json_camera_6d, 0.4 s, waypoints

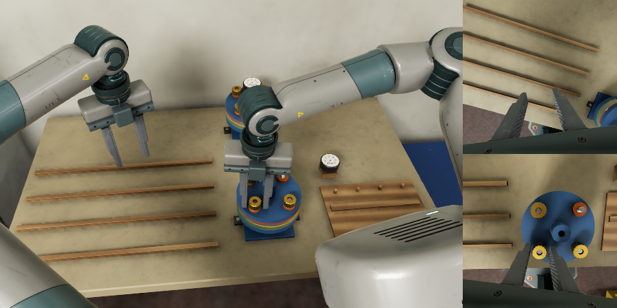R 53 103 874, 1 69 73, 100 5 -6, 35. L -217 3 861, 1 69 73, 86 -37 34, 50. Camera 1688, -1 -69 -73
{"right": {"position": [0.053, 0.103, 0.874], "rotation": [0.079, -0.724, 0.685, 0.997, 0.052, -0.059], "gripper": 0.035}, "left": {"position": [-0.217, 0.003, 0.861], "rotation": [-0.506, -0.622, 0.597, 0.862, -0.374, 0.341], "gripper": 0.050}}

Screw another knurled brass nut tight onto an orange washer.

{"right": {"position": [0.052, 0.103, 0.875], "rotation": [-0.833, -0.396, 0.387, 0.554, -0.607, 0.569], "gripper": 0.035}, "left": {"position": [-0.217, 0.003, 0.862], "rotation": [-0.506, -0.623, 0.597, 0.862, -0.374, 0.342], "gripper": 0.050}}
